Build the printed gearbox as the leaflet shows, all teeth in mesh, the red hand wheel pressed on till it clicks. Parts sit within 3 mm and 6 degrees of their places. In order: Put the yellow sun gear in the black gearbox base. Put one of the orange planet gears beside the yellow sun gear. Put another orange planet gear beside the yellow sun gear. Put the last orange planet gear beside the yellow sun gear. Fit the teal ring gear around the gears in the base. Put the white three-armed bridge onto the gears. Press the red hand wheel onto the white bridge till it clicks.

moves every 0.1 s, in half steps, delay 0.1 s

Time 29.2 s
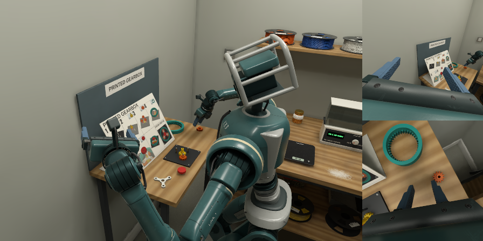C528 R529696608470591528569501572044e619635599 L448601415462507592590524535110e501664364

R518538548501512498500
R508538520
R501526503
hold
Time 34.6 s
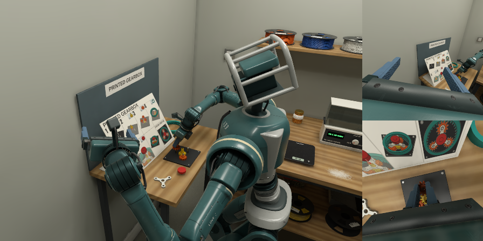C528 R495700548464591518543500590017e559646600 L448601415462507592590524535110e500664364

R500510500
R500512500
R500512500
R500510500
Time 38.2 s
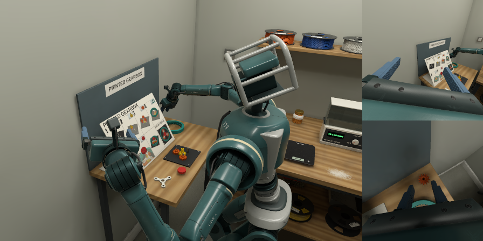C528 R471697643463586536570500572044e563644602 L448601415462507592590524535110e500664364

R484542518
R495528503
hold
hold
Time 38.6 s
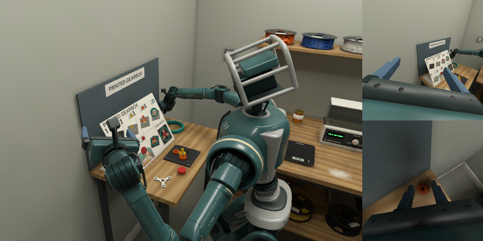C528 R469703646463585537570500571044e560646600 L448601415462507592590524535110e500664364

hold
R499514497500500500490
R497526497
R497528497
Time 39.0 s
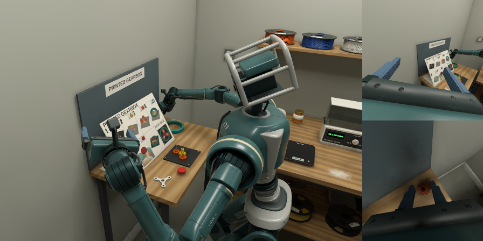C528 R469706645463585537570500571033e559648600 L448601415462507592590524535110e500664364

R498518499
hold
hold
R500500500500502500466
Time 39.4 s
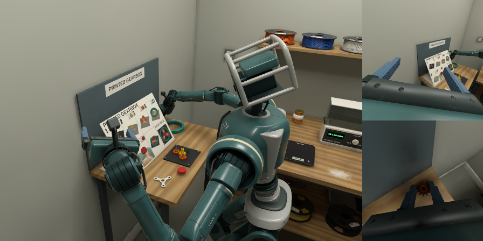C528 R468708645463585537570500571034e559649599 L448601415462507592590524535110e500664364

hold
hold
hold
hold
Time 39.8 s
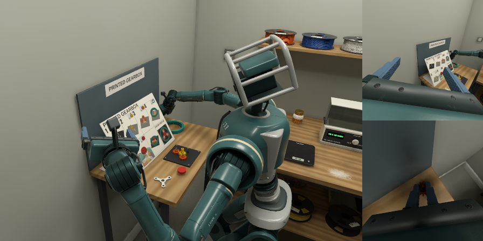C528 R469708645463585537571500571017e558649599 L448601415462507592590524535110e500664364

hold
R500496500
R500474500
R501450496
R509428480
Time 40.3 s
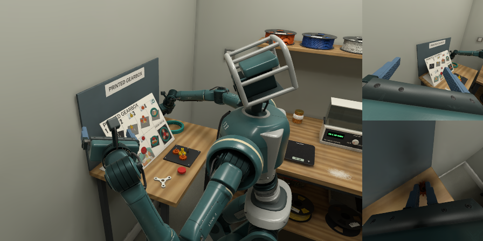C528 R469703645463585537571500571017e560646600 L448601415462507592590524535110e500664364

R518424459498502499500
R531446432498504499500e549468518
R540478410500506500500
R545498401500506500500
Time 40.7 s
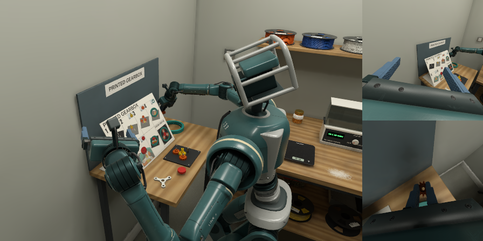C528 R475691632464585538573500569017e570640604 L448601415462507592590524535110e500664364

R544504399498506499500
R545504397498508499500
R545504397498508499500
R545504397500506500500
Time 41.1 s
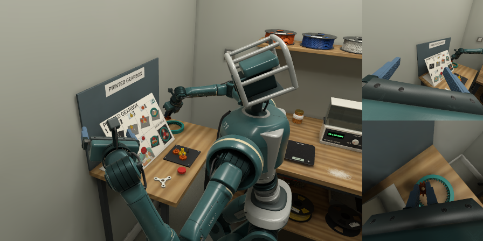C528 R485692610466585540576500565017e577641605 L448601415462507592590524535110e500664364

R544504399500506500500
R544504399499508497500
R545504397499508497500
R543504396498506499500e474502496
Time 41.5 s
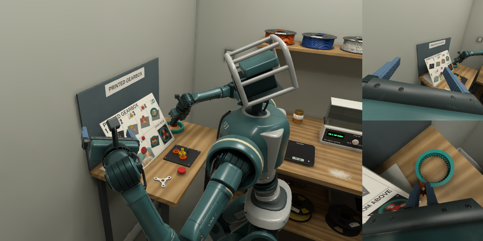C528 R494692588468585542579500561017e576642605 L448601415462507592590524535110e500664364

R545504397498506499500e463502492
R543502396500508500500e449508489
R543504396
R542506398499504497500
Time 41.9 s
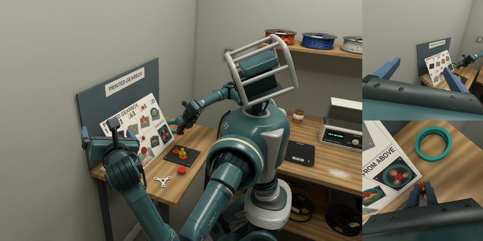C528 R503692569469585543582501557017e567643603 L448601415462507592590524535110e500664364

R540508404499504497500e419498471
R531514426e430484475
R520518452500502500500e451484482
R509516478e476492490
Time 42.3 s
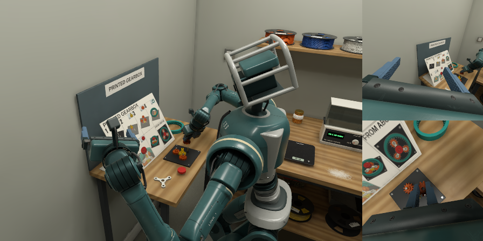C528 R511694551471585544583500556017e553642597 L448601415462507592590524535110e500664364

R503506492e492498497
hold
hold
hold
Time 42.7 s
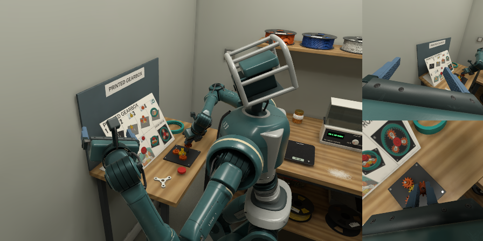C528 R511696550471585543583500555017e552642597 L448601415462507592590524535110e500664364

R499504502
R499510502e498492499
R500512500e496484501
R498510499e494488498
R498510499
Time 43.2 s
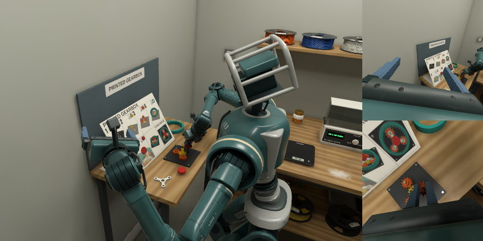C528 R511698550471585544583500555017e551640597 L448601415462507592590524535110e500664364

R500510500
R500512500
R500516500
R500512500
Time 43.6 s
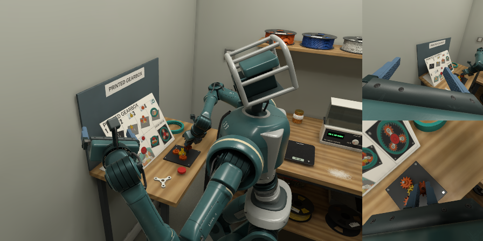C528 R511700550471585544583500555017e551641596 L448601415462507592590524535110e500664364

R500510500
R500510500
R500512500
R500512500
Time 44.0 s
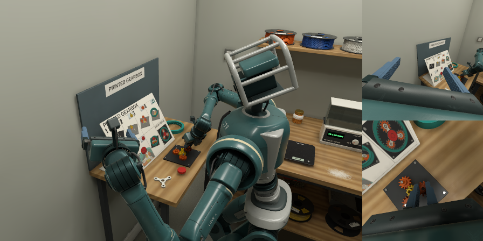C528 R511703550471585543583500555017e551643596 L448601415462507592590524535110e500664364

R500512500
R500510500
R500510500
R500510500
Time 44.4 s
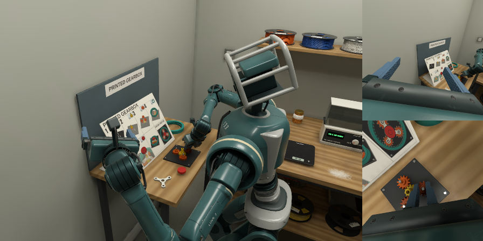C528 R511705550471585544583500555016e551644596 L448601415462507592590524535110e500664364

R500510500
hold
hold
R500502500
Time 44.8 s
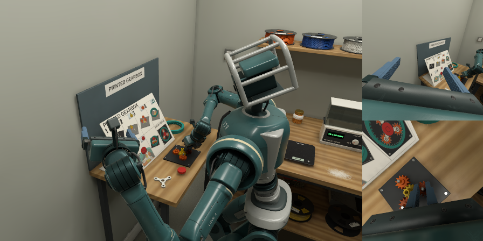C528 R511706550471585544583500555017e551645596 L448601415462507592590524535110e500664364

hold
R500502500500500500510
R500500500500500500506
R500496500
R500474500
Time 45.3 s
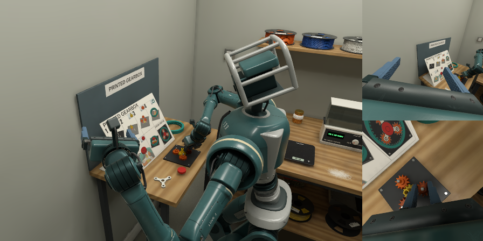C528 R511706550471585544583500555023e551645596 L448601415462507592590524535110e500664364

R498452506
R495444534
R491452566498498499500e575458535
R489472591496494499500e601464538
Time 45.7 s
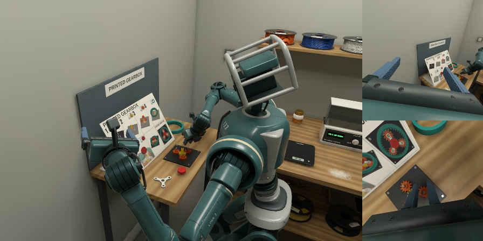C528 R510696557471586543583500556023e559638600 L448601415462507592590524535110e500664364

R486490605497490497509
R485500609497490497500
R485502609499488497500
R486502607499488497500
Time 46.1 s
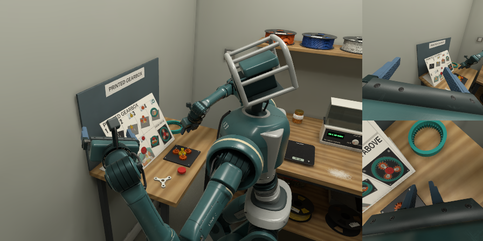C528 R506695583470587538578500563032e581635606 L448601415462507592590524535110e500664364

R486502607497488497500
R485502609497488497500
R486502607497488497500
R486502607497488497500
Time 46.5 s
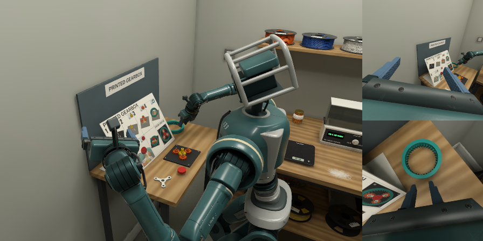C528 R503695603469589533573500568032e592636606 L448601415462507592590524535110e500664364

R486504607497488497500
R487512603499490497500e498494499 Le500500500
R488522593498492499500
R491532560
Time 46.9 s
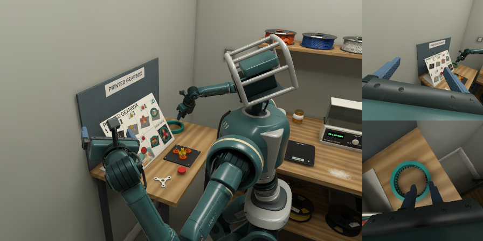C528 R500698625468590529568501574032e592635606 L448601415462507592590524535110e500664364

R498540527501498498500
R499528504
R500510500
hold
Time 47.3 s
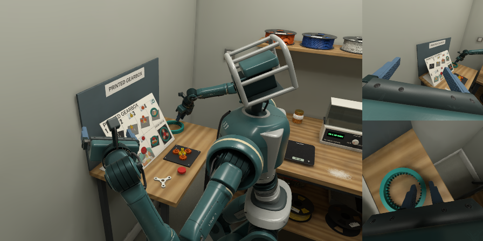C528 R500703629468590529567500574032e591636606 L448601415462507592590524535110e500664364

hold
R501514498500500500497
R501524498
R500524500
R500514500
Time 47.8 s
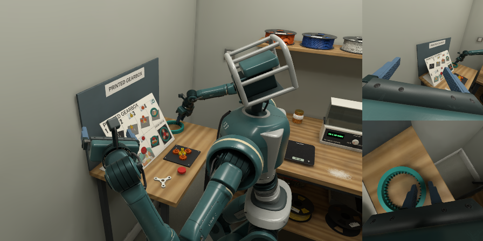C528 R500707628468590529567500574029e590637606 L448601415462507592590524535110e500664364

R500508500
hold
R500500500
R500500500500500500471
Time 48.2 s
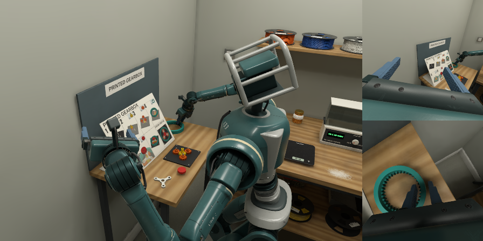C528 R500708628468590529567500574029e590638606 L448601415462507592590524535110e500664364

hold
R500500500
hold
hold
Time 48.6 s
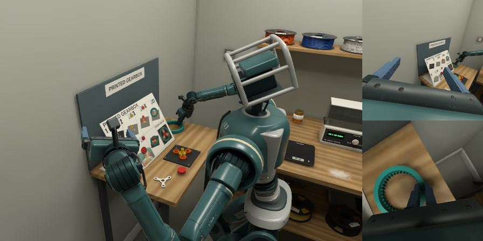C528 R500708628468590529567500574013e590638606 L448601415462507592590524535110e500664364

hold
R500496500
R500478500
R500454500
R503430497499496502500
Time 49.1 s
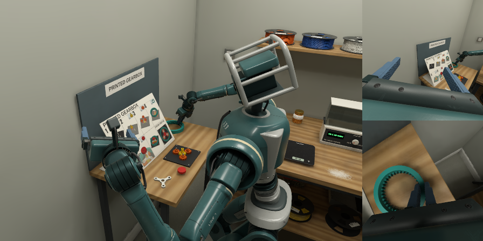C528 R500703628468590529567500574012e591637606 L448601415462507592590524535110e500664364

R510418489499494502500
R534440467500490500500
R557474443500486500500
R559496425500484500500
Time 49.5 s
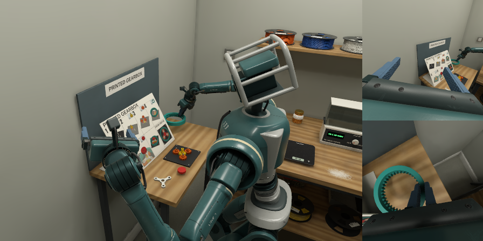C528 R505691623466590527562500578012e601635605 L448601415462507592590524535110e500664364

R548502413498482499500
R532504403498482499500
R519502399498482499500
R504502398500482500500
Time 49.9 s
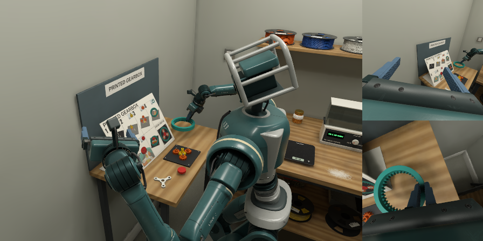C528 R515691602462590522550500586012e609636603 L448601415462507592590524535110e500664364

R496504398500484500500
R487504399498484499500
R481500399498482499500e443490513 Le500500500
R479500398500482500500
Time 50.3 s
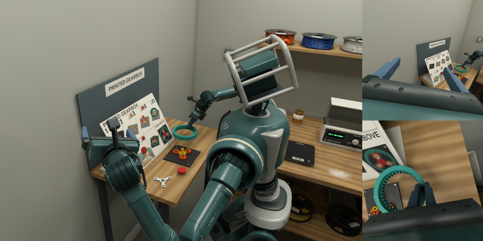C528 R513692582461590518541500591012e601635605 L448601415462507592590524535110e500664364

R478502400500484500500
R481518410498488499500
R485530425497492501500
R494538456500494500500
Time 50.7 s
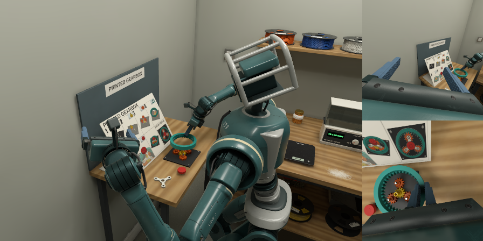C528 R509694562459590514531500595012e585635606 L448601415462507592590524535110e500664364

R499538485
R500526500
hold
hold
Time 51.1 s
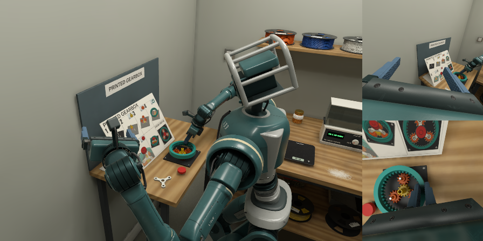C528 R509701559459590513529499596012e582638606 L448601415462507592590524535110e500664364

hold
R500500500
R500506500
R502510501
R502510501497500501500
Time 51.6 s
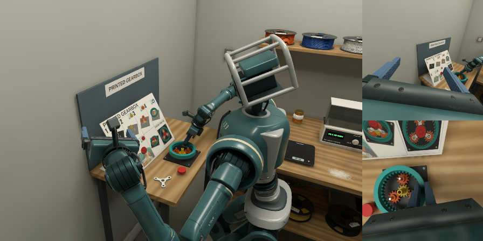C528 R509702559459590513529499596012e582638606 L448601415462507592590524535110e500664364

R500510500
R500510500
R500510500
R500508500
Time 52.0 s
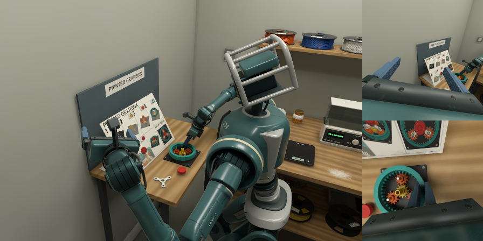C528 R509704559458590512529501596012e583639606 L448601415462507592590524535110e500664364

R500508500
R500510500
R500508500
Re494494498
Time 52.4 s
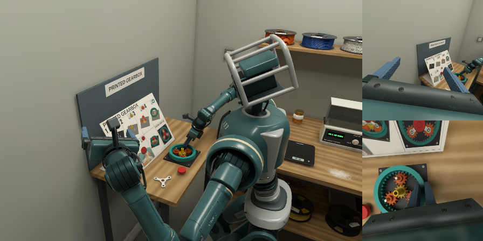C528 R509706559458590512529501596012e582640606 L448601415462507592590524535110e500664364

hold
hold
hold
R500500500500500500510
